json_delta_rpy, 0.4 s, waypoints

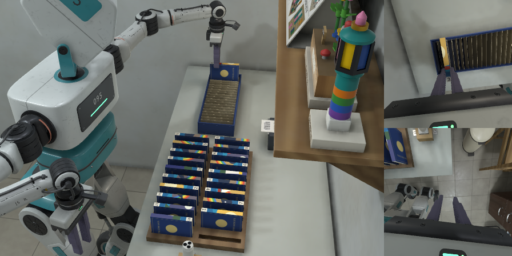R 270 -350 181, 0 0 -100, 0 -100 0, 32. L 283 748 136, 1 1 -100, 21 -98 -1, 14. Base. Camera 841 -971 1191, -29 73 -62, 93 36 -1

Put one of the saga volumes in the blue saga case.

{"right": {"position": {"x": -0.2, "y": -0.5, "z": 0.3}}, "left": {"position": {"x": 0.1, "y": -0.1, "z": -17.2}, "rotation": {"roll": 0.0, "pitch": 0.3, "yaw": 0.0}, "grip": 0.00}, "base": {"forward": 0.0, "left": -0.1, "turn_left": 0.0}}
